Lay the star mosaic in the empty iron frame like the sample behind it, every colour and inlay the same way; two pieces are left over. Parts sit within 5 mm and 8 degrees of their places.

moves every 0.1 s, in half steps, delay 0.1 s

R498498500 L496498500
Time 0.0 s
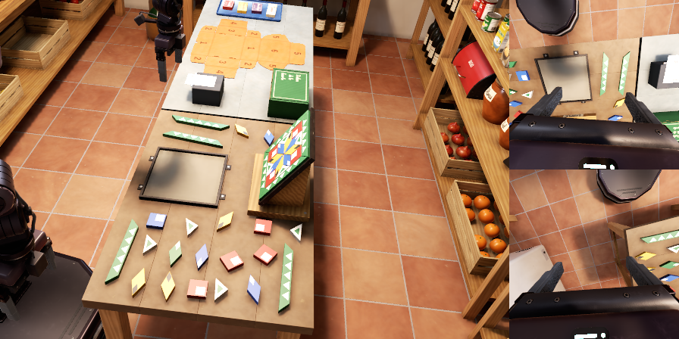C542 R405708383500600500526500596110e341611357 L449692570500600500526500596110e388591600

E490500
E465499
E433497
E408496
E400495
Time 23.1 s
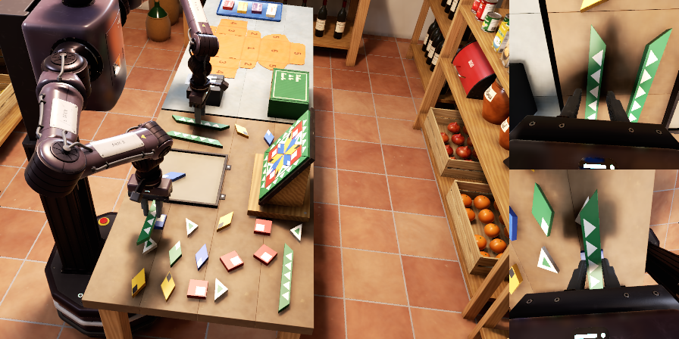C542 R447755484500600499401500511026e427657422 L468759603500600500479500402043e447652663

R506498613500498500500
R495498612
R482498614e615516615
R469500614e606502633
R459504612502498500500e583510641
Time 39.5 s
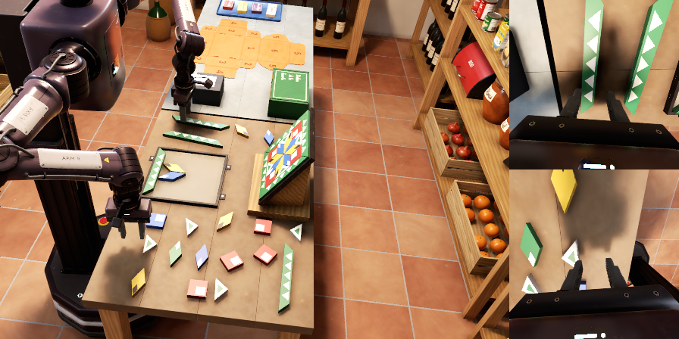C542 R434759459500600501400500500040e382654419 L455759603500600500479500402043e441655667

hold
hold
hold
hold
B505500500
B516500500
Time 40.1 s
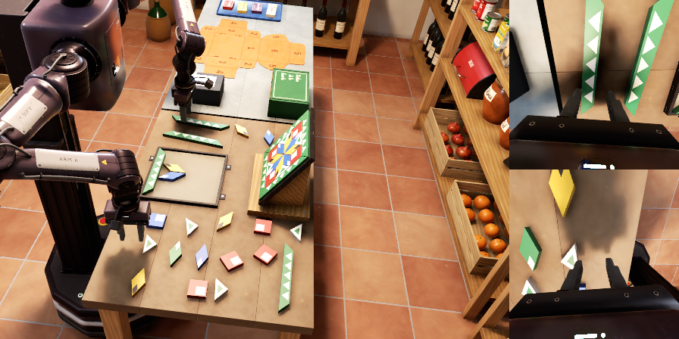C542 R434759459500600500400500500040e382654419 L455759603500600500479500402043e442655667

B528500501
B532500501
B526500500
B513500500
hold
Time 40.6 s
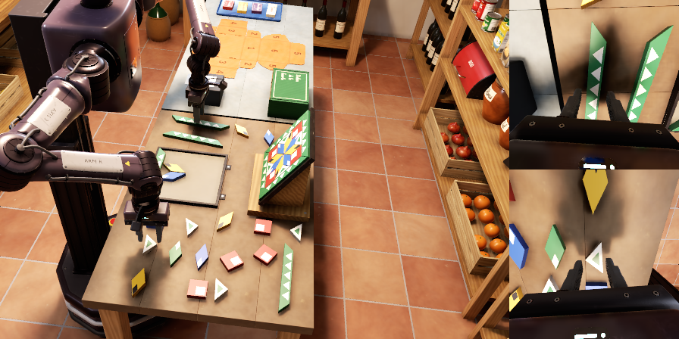C542 R449759459499600500400499499040e396654418 L471760603499600500480500402043e455655667

hold
hold
hold
hold
hold
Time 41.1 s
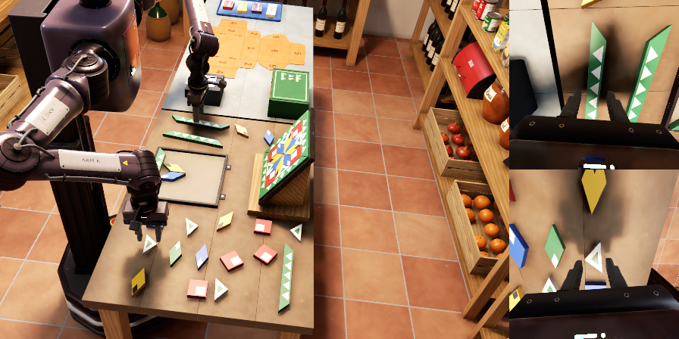C542 R446759459500600500400500499040e395654418 L468759603500600500480500402043e454655667

hold
hold
hold
R494512501
R492526499498502500500
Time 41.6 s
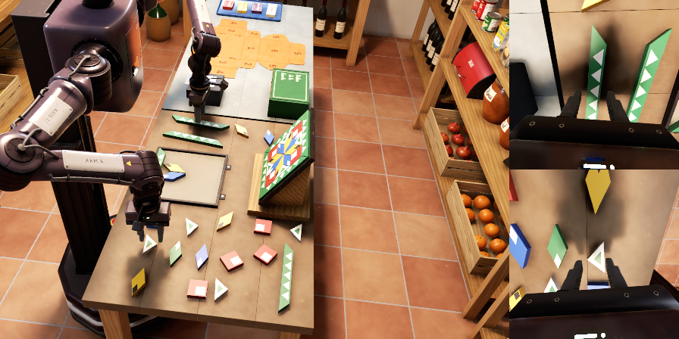C542 R447759459500600500400500499040e395654418 L468759603500600500480500402043e454655667

R494526499
R496518501500500500487
R498510500
R496502501
hold
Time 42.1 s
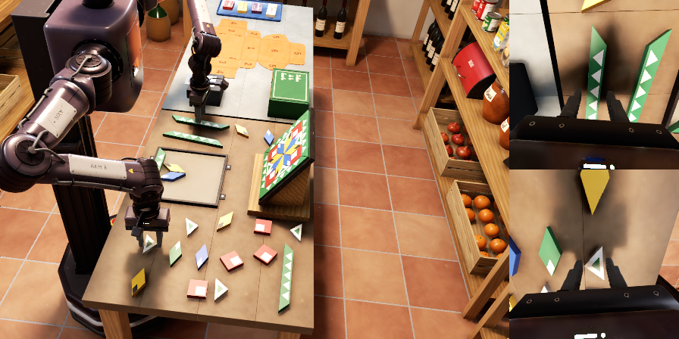C542 R446765459500600500400500500033e398654418 L468759603500600500480500402043e454655667

R498496500
R500484500500500498494
R503468504
R511458519
R524458539500502502500
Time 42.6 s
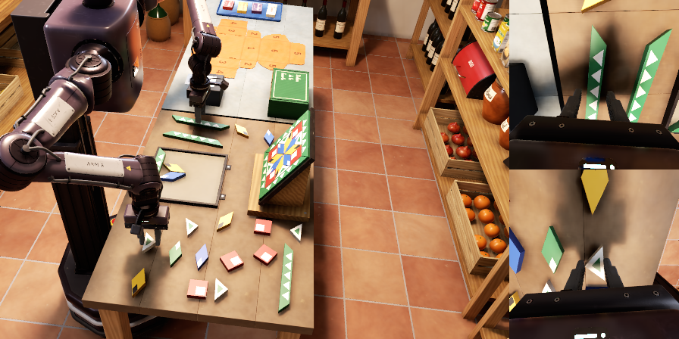C542 R446760459501600500400501500033e396654418 L468759603500600500480500402043e454655667

R544470572
R556484601500504500500
R552494615500504500500
R537498620500504500500
R517498621500504500500e673518572
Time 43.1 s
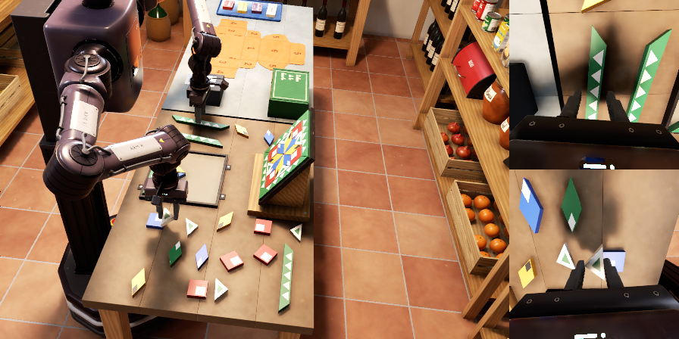C542 R459755483500600500400500503033e439658422 L469759603500600500480500402043e454655667

R501498621500504500500e658518589
R486498620502504500500e636520606
R470500620502506500500
R452502619
R437504617500504500500
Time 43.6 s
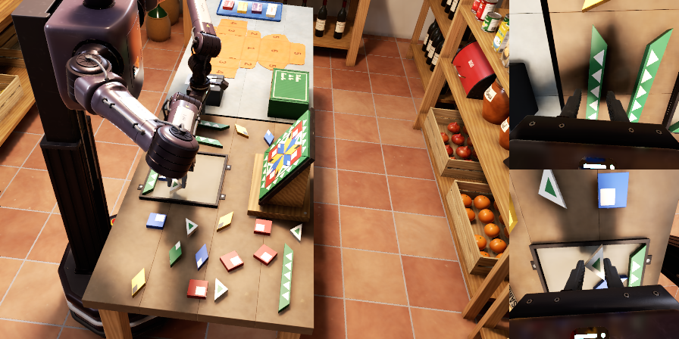C542 R456755516500600500400500507033e475665452 L468759603500600500480500402043e454656667

R443510590e557526633
R458514557502502500500e531502592
R480510525e511494545
R492504503
hold
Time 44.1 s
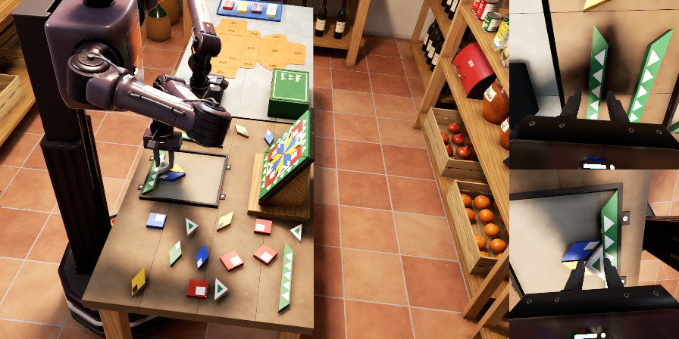C542 R446758533500600500400500509033e484668474 L468759603500600500480500402043e454655667

hold
R498498500
hold
R498502498 L498504498
R499508496e501492504 L496514499
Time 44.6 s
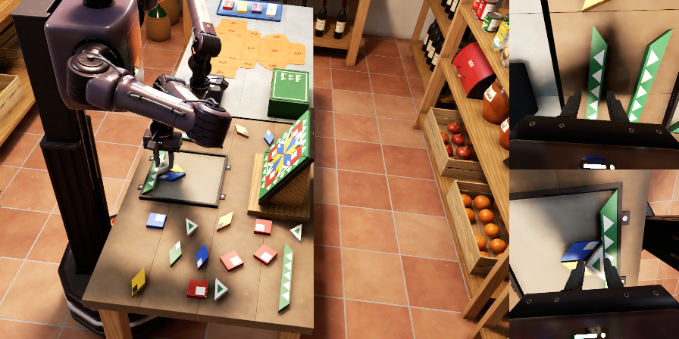C542 R446758533500600500400500509033e484669474 L468759603500600500480500402043e454656667

R499512496498500500500e505488509 L496520499
R500512498e504490510 L498518498
R498512500e503494506 L498514498
R498512500e500500502 L496510499
R496508499500500500510 L498506498500500500476
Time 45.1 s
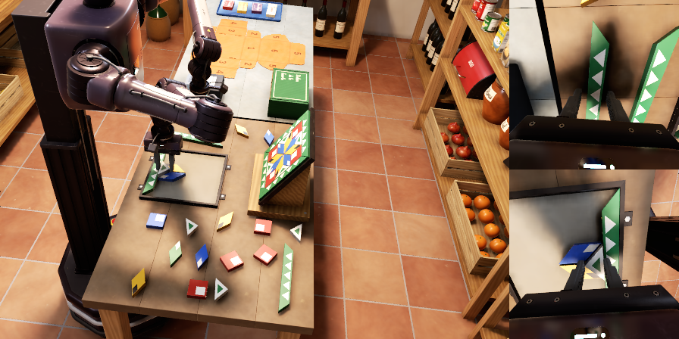C542 R446761533500600499400500509033e485667477 L468764603500600500480500402043e455658666

R496502499502500500507
hold
hold
hold
hold
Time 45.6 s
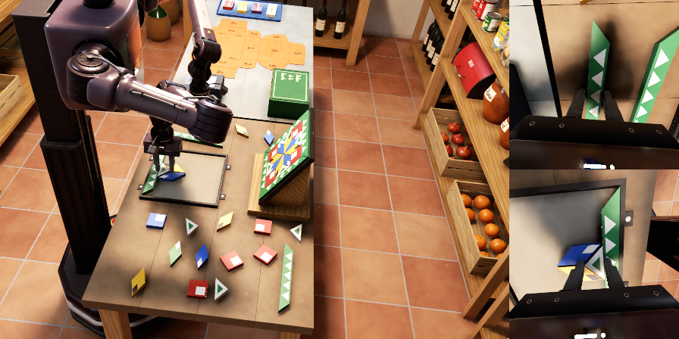C542 R446762533500600500400500509040e484667476 L468765603500600500480500402026e455658666

hold
hold
R498494498 L498492498
R498482500e503482506 L498476498
R505474493500500498503e506466499 L498462490
R515474481e500464476 L496456474
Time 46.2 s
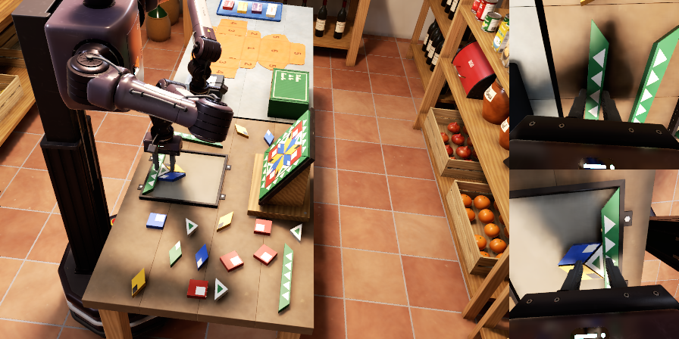C542 R446759533500600500400500509040e485663477 L468761603500600500480500402026e455656667

R536480460500502500500 L496460448500496500500
R564490431 L494472412502494500500
R581496410 L494484386502494500500
R587498406 L493494378500492500500e594514386
R587500408 L492500382498492500500e575514381
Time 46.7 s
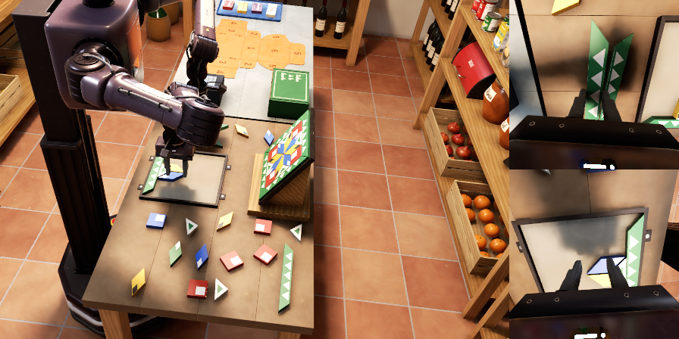C542 R462756517500600500400500510043e474654449 L467754582500600501484501401026e475657646

R585498412 L488504386498492500500e563500371
R585496412500502500500 L491508402500492498500e546500379
R587498412 L494512432e526504419
R587500412 L494514462498498500500
R588498415498500498500e475504480 L498506486
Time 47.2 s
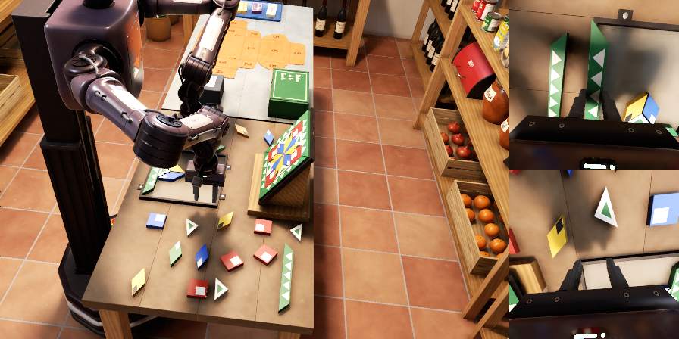C542 R486756492500600500401500511043e459649433 L465757557500600501490501401026e486658620

R586498416e481508485
R586496414e495502497
R585496410
R587498412500502498500
R587498412
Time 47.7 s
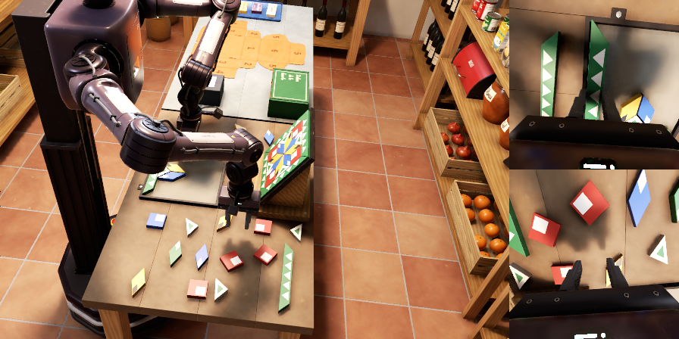C542 R511756467500600500401500511043e457650432 L465758556500600500490500400026e486659620

R588496414
R586498414
R580502417498502500500
R573504426
R555508447
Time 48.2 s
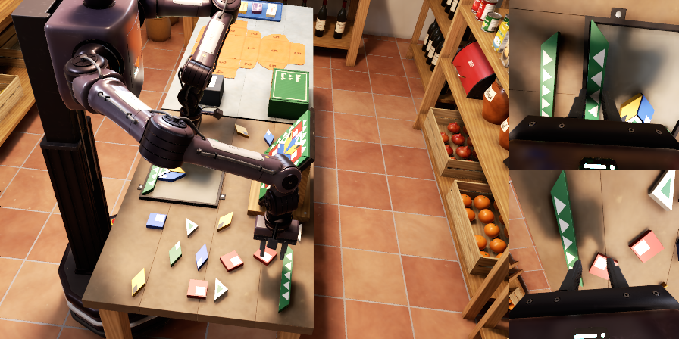C542 R535756443499600500401499512043e469654442 L465758556500600500490500400026e486659620

R532512469
R510508486
hold
R496496501
hold
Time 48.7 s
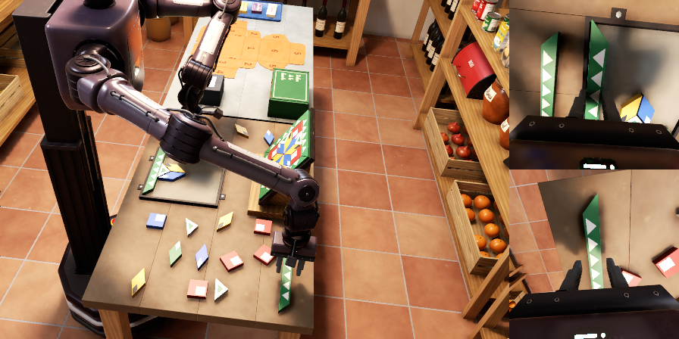C542 R541759437500600500401500512043e473657447 L465758556500600500490500400026e486659620

R496500503 L498500502
R495510505500500498500 L498506502
R495516505 L498512502500498500500
R494516503 L498514502
R496514503 L498514502
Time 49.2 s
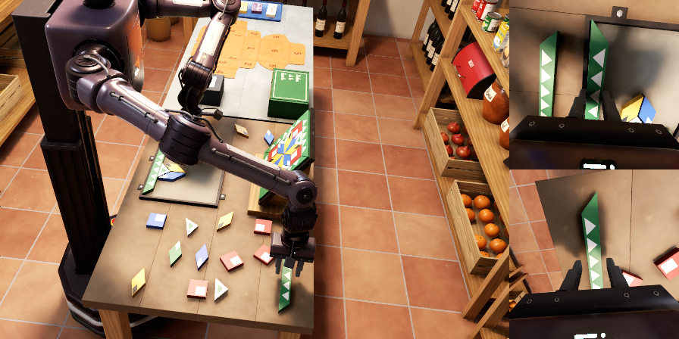C542 R541761437501600500401501513043e473659447 L465760556500600500491500400026e486660619

R496510503 L498514502
R496508503500500500500 L498512502
R496506501 L497508505
R496502501500500500477 L497504505500500500510
L499502504500500500506
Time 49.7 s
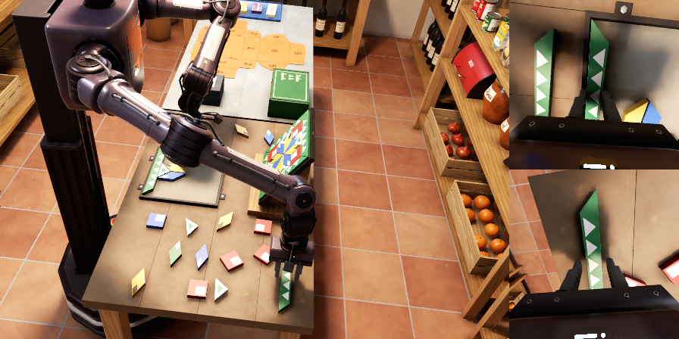C542 R541765437500600500401500513043e473660448 L465763556500600500491500400026e486662620

hold
R496498503
hold
hold
hold
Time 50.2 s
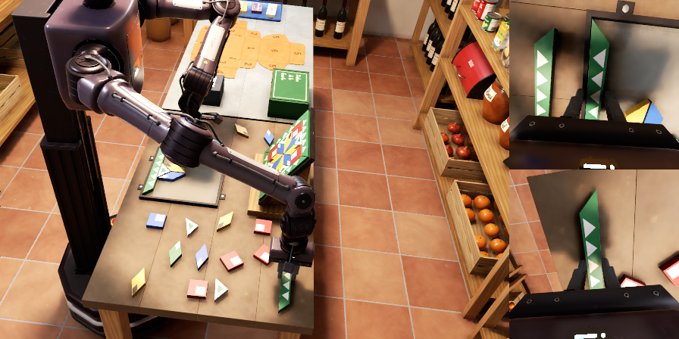C542 R541765437500600500401500513026e473660448 L465763557500600500491500400036e486662620

R496498503500500500493
R496492503 L498494500
R496478503 L498484500
R495464505500498500500 L497472507500502500510
R480454515500490500500 L495464523500504500500
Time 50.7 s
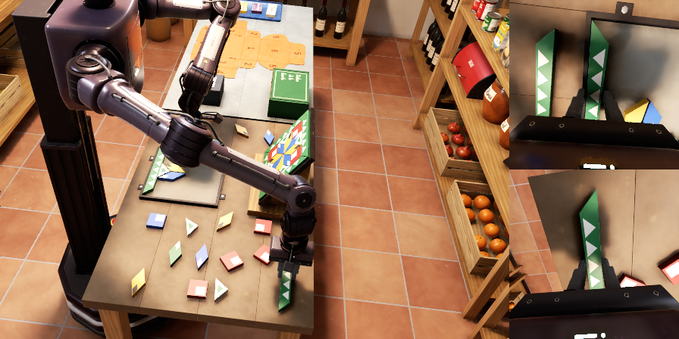C542 R541762437500600500401500512026e472658447 L466761557500600500491500400032e486660620

R461454534500480500500 L496468549500508500500
R434468557500466500500e451482447 L495484584500514500500
R414482574500454500500e445492444 L494502604500518500500
R405490581500446500500e451486459 L495512586500514500500
R404494586500444500500 L496516553500508500500
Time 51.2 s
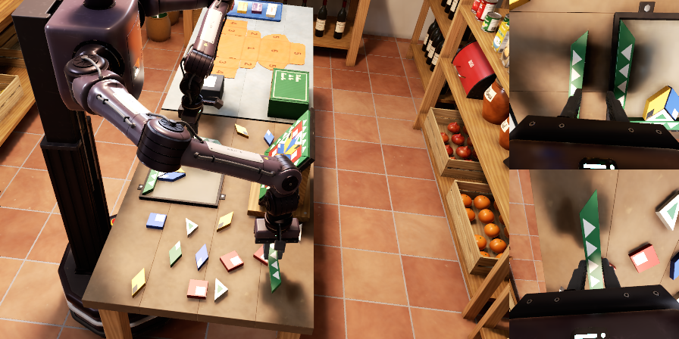C542 R525754450501600499402501482026e459651433 L465757575500600500480500402042e478655641

R402500584500446502500 L497512523500504500500
R402502584500446502500
R404500584502446502500
R404498584502446502500
R402498584500446500500
